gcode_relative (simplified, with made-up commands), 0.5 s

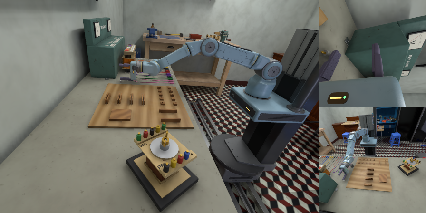R 944 -29 101, 100 0 -2, 2 0 100, 72. Base. Camera 809 878 377, -11 -85 -51, -99 7 9

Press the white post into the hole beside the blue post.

G91 G1 X13.5 Y6.5 Z-4.9 A-0.2 B0.7 C0.0 S72.0
